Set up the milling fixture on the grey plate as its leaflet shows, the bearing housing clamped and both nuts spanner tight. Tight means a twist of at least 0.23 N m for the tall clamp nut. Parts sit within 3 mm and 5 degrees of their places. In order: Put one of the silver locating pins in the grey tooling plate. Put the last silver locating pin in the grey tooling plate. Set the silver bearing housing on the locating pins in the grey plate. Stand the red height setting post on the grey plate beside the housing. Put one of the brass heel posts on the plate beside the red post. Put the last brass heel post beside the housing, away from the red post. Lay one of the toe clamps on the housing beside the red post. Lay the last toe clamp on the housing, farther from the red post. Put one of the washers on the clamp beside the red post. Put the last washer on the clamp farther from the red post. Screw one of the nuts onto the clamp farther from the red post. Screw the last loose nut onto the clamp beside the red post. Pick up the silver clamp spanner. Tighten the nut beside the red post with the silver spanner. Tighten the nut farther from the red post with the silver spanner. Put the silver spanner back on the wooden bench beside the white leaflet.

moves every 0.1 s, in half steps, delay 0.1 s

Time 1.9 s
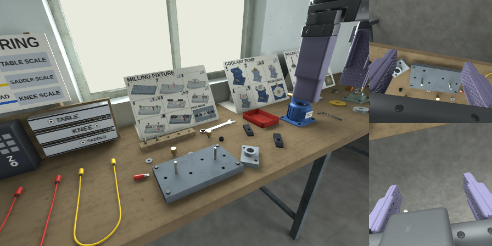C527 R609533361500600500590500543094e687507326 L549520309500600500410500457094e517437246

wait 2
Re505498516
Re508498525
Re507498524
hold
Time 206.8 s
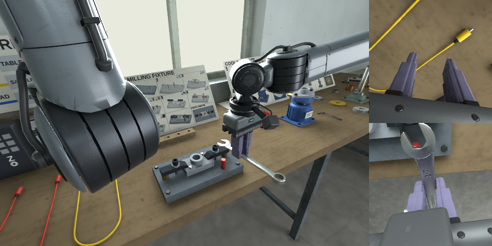C527 R533578349501600500585499552018e621507359 L424578359500600500543500590040e477520290

R493536504
R491524508
R491510508
R498502504
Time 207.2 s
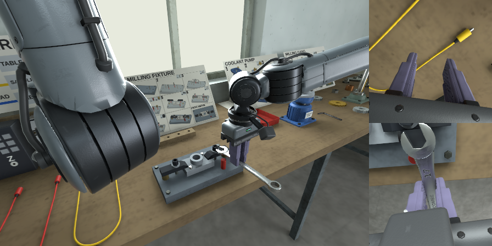C527 R532585351499600500585501552018e619508352 L424578359500600500543500590040e477520290

hold
hold
hold
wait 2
R499498498
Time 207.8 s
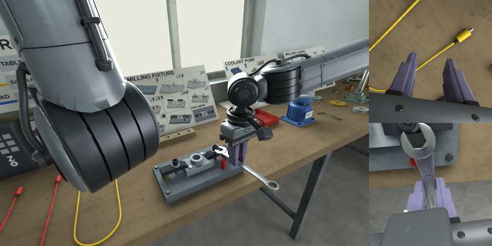C527 R532585351499600500585501552018e619508352 L424578359500600500543500590040e477520290

hold
hold
hold
hold
R498500501
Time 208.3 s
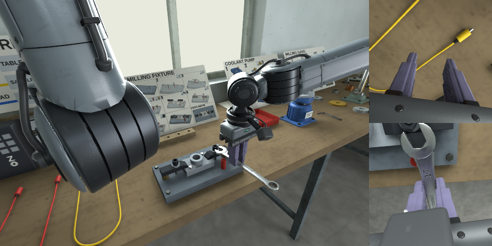C527 R532585351499600500585501552018e619508353 L424578359500600500543500590040e477520290

R496500505
R493500509
R491498508
R489500509
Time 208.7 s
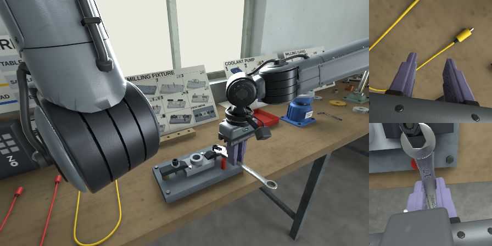C527 R530585352500600500586500552018e618509351 L424578359500600500543500590040e477520290

R491500508500500500500
R492500507
R491498508
R491500508
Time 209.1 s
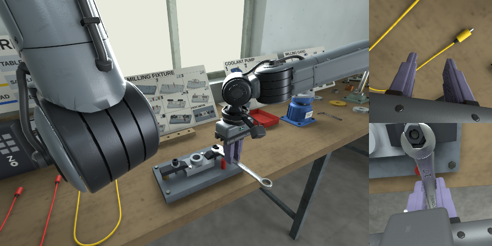C527 R528585354500600500586500551018e616510350 L424578359500600500543500590040e477520289

R496500505
hold
hold
R492500498502512499500
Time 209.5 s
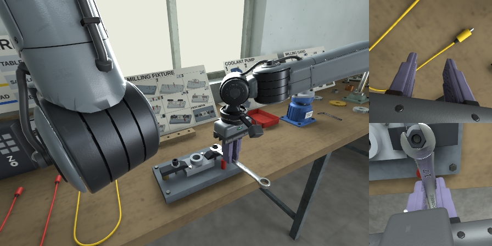C527 R528585354500600500586500552018e616510349 L424578359500600500543500590040e477520289

R485500495502524499500
R483498494500526500500
R481496495498528501500
R478498494501530502500
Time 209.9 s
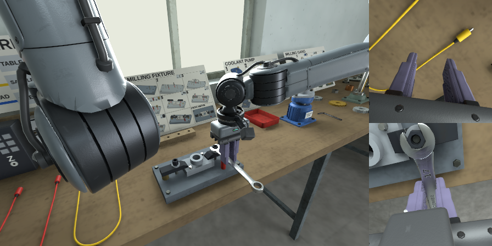C527 R525585353501600499594499534018e613512351 L424578359500600500543500590040e477520289

R479500496501530502500
R479500496501528502500
R477500497501530502500
R478500499501530502500
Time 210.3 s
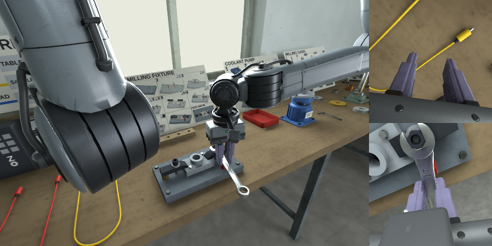C527 R522585352501600500599499516018e610514353 L424578359500600500543500590040e477520289

R477500500501530502500
R477498500500530500500
R478498502500528500500
R483498503499518503500
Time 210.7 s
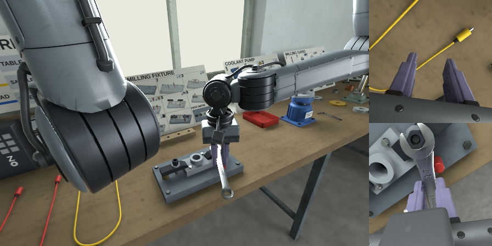C527 R519585351501600500600499493018e605516354 L424578359500600500543500590040e477520289

R489498502
hold
hold
R497498502501496502500
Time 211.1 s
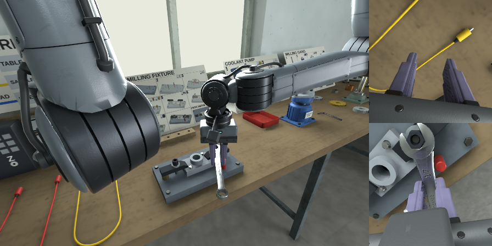C527 R518585351501600500600499491018e604516354 L424578359500600500543500590040e477520289

R501498502501490502500
R501498502501490502500
hold
hold
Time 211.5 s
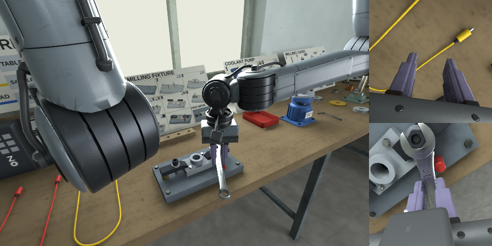C527 R519585351501600500600499495018e605516354 L424578359500600500543500590040e477520290

hold
R499500498
R499500494
R500498488
R501498486
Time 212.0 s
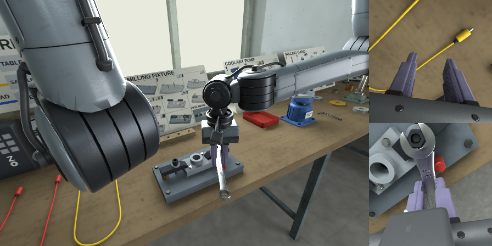C527 R519586351501600501600499495018e605516355 L424578359500600500543500590040e477520290

R500498488
R500498488
R499500487
R500500488
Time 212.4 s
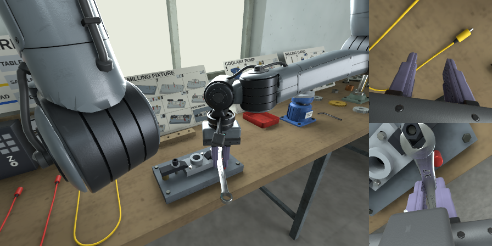C527 R519585348501600500600499495018e605516357 L424578359500600500543500590040e477520290

R500498488
R500498488
R500500493
R501500497
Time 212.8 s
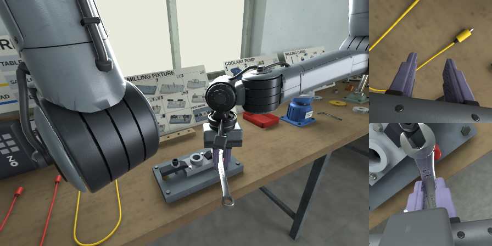C527 R519585346500600500600500496018e605516357 L424578359500600500543500590040e477520289

hold
hold
R500476500
R498456501500496500500
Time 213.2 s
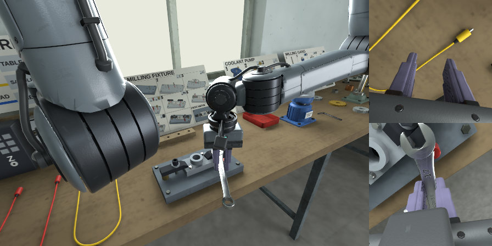C527 R520585346500600500600500496018e605516357 L424578359500600500543500590040e477520290

R495460503500478500500
R487476498499460498500
R484488496499448498500
R481494500498442501500
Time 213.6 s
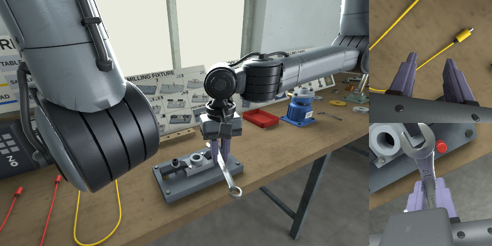C527 R517577345500600500597500523018e604516363 L424578359500600500543500590040e477520289

R484500500498440501500
R482502497500442500500
R480500498500442500500
R481500500500442500500
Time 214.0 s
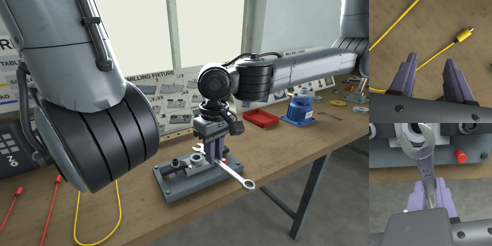C527 R514578345500600500580500559018e602517361 L424578359500600500543500590040e477520290

R483500498498444501500
R484500500500450500500
R488500500500462500500
R491500501500474500500
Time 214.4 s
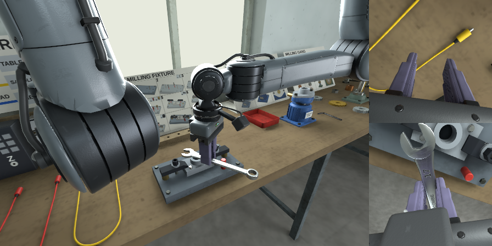C527 R510578345500600500548500588018e599518357 L424578359500600500543500590040e477520289

R495500499500488500500
hold
R500498500
hold
hold
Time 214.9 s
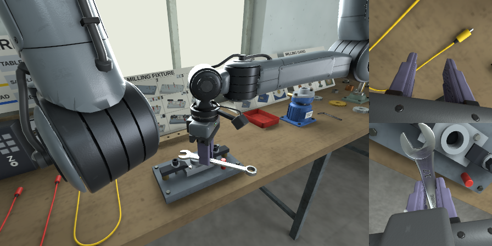C527 R509578345500600500543500590018e599518357 L424578359500600500543500590040e477520289

hold
R500520500
R501538502500498500500
R495534503
R488522503
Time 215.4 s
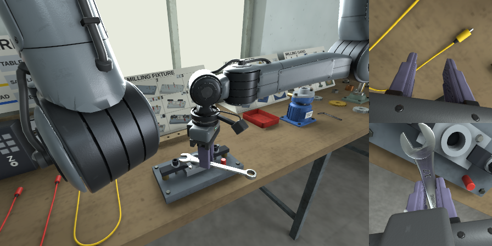C527 R509583345500600500542500591018e598518356 L424578359500600500543500590040e477520290

R489512502
hold
hold
hold
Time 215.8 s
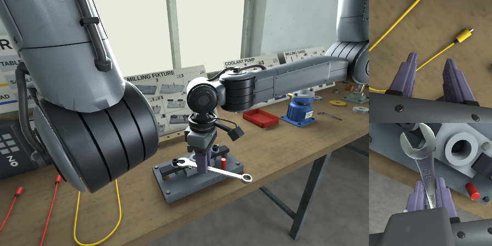C527 R507585345500600500542500591018e597519355 L424578359500600500543500590040e477520289

hold
R494500501
R489500502
R488498503
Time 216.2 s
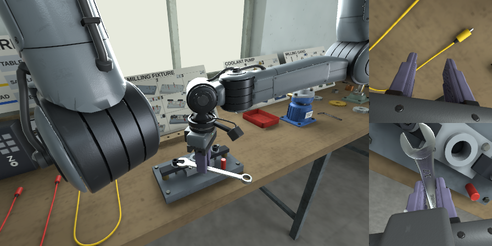C527 R506586346500600500542500591018e596519355 L424578359500600500543500590040e477520290

R487498501
R488498500
R488498500
R488498500
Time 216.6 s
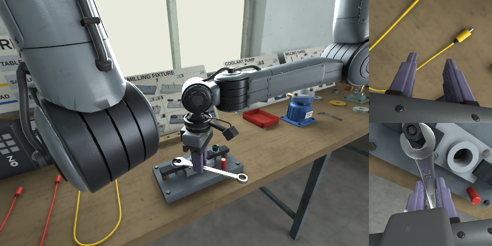C527 R504585346500600500543500590018e594520355 L424578359500600500543500590040e477520289

R487500501
R488500500500500500500
R493498500
hold
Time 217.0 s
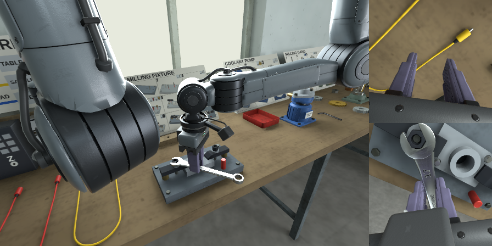C527 R502585346501600500543500590018e591520355 L424578359500600500543500590040e477520289

hold
R493500492499512503500
R489500486499524503500
R489498486500526500500
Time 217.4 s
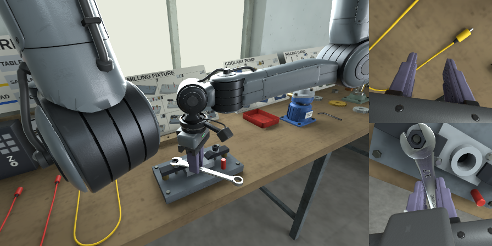C527 R501586345500600500551500586018e590520355 L424578359500600500543500590040e477520290

R486496485498528501500
R485496483498530501500
R484498484499530503500
R481498483499532503500
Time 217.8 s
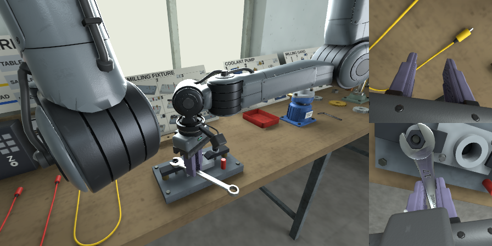C527 R500586342501600500567499574018e588521355 L424578359500600500543500590040e477520290

R481496483498532501500
R480498486499532503500
R480498486499532503500
R478498487499532503500
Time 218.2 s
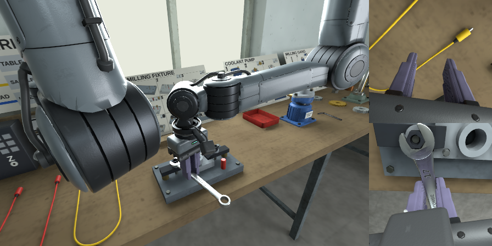C527 R497586340501600500580499560018e585521355 L424578359500600500543500590040e477520289

R478498487499530503500
R483498491499520503500
hold
hold
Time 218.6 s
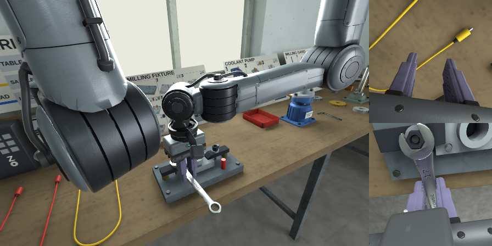C527 R495586339501600500587499548019e582522355 L424578359500600500543500590040e477520289

R495496499498498501500
R497496502498492501500
R498498501499492503500
hold
R496498500
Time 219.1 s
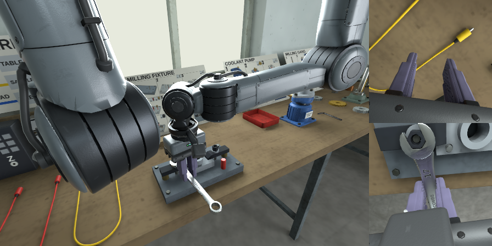C527 R496586339500600500586500551018e583522355 L424578359500600500543500590040e477520289

hold
hold
R499498498
R501498495
R506498490
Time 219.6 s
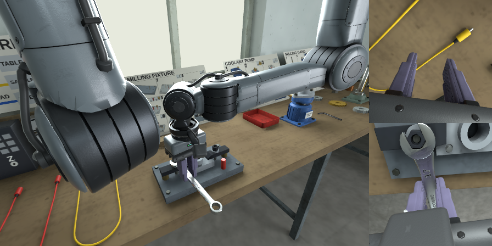C527 R496585339500600500586500552018e583522355 L424578359500600500543500590040e477520290

R507498489
R506498490
R506498490
R507498489
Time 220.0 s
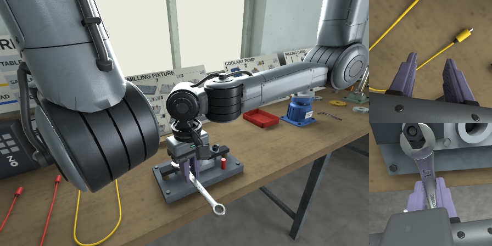C527 R498585337500600500586500552018e585521356 L424578359500600500543500590040e477520290

R507498489
R506498490
R506500490
hold
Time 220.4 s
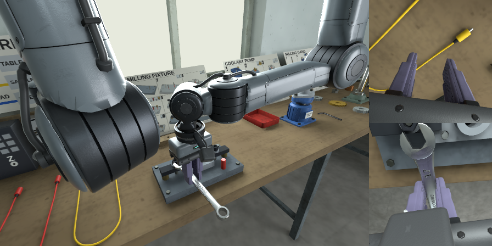C527 R499585335499600500585501552018e586521356 L424578359500600500543500590040e477520290

hold
R501498502
hold
R502496499
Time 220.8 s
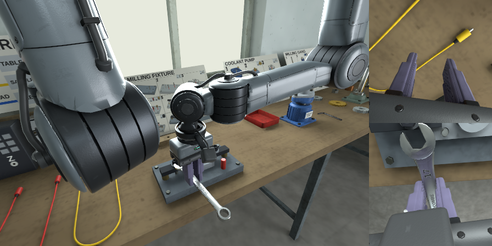C527 R499585335500600500585501552018e586521356 L424578359500600500543500590040e477520290

R501474502
R502454508500504500500
R513460539500518500500
R528478572499530498500
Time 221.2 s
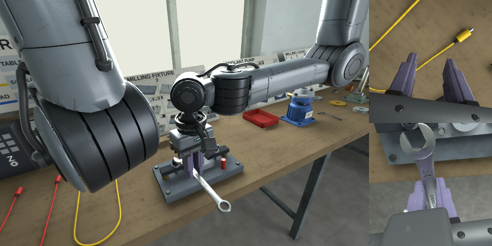C527 R501578338499600500588501547018e588521360 L423577359500600500543500590040e477520290

R536490588499538498500
R534498594502542499500
R535500598502542499500
R536500600502542499500
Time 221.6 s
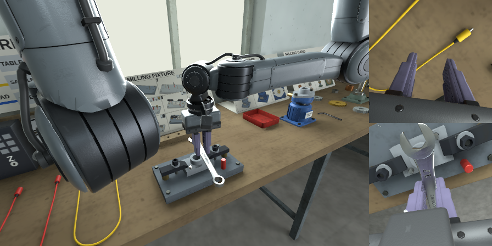C527 R508577359500600499598500518018e597519357 L424578359500600500543500590040e477520290

R536502597502542499500
R536500597500542500500
R536498597500542500500
R536500597502542499500
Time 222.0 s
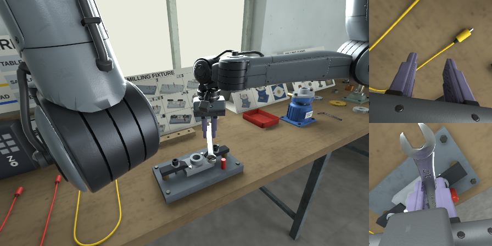C527 R517577380500600499599500486018e598518348 L424578359500600500543500590040e477520290

R536500600502542499500
R535500598502544499500
R534500596502542499500
R535500598500542500500
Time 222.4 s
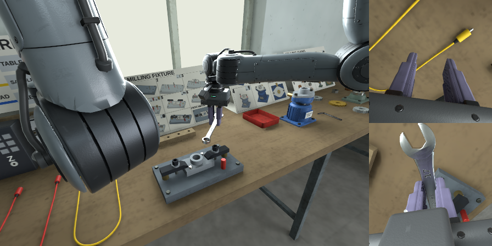C527 R525577402500600500589500455018e591520347 L424578359500600500543500590040e477520289

R537500599500542500500
R535500598502542499500
R535498598502542499500
R534502596500542500500
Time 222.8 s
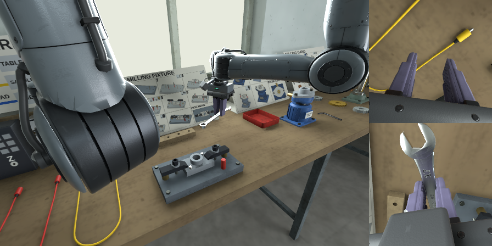C527 R532577421500600500573500431018e584522351 L424578359500600500543500590040e477520289

R530524587500538500500
R526550571502530499500
R516574539502516499500
R506584510
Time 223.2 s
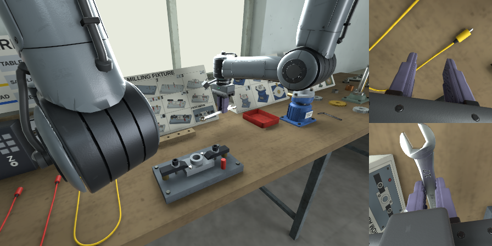C527 R538587439500600499552499414018e567522359 L424578359500600500543500590040e477520289

R499572498
R497550499502500499500
R498524501
R500506500
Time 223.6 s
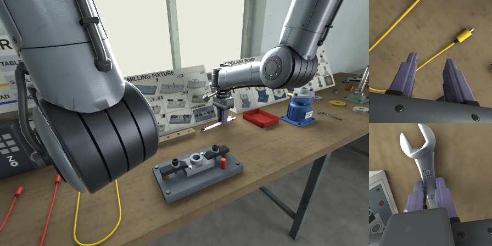C527 R538599439500600500551500414018e559521358 L424578359500600500543500590040e477520289

hold
hold
hold
R500504500
R500508500
